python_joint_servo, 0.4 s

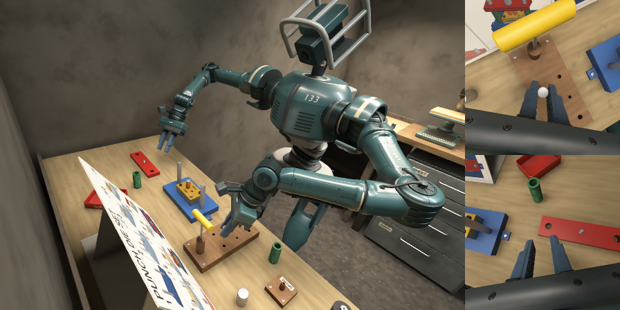R joints 72 87 -87 121 -111 40 18, 453 -330 99, 57 25 -78, 40 -91 0, 25. L joints 81 46 -90 106 -106 65 23, 503 134 89, 29 -25 -92, -64 -77 0, 15. Torso joints 427. Base. Camera 832 463 594, -60 -62 -50, -76 64 11
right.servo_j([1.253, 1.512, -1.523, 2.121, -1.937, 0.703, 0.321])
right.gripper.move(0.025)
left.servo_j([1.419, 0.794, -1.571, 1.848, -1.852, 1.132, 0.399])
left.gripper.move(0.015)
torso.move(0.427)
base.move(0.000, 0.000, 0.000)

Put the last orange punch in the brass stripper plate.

right.servo_j([1.253, 1.513, -1.522, 2.122, -1.937, 0.704, 0.321])
left.servo_j([1.475, 0.611, -1.518, 1.697, -1.708, 1.192, 0.161])
left.gripper.move(0.000)
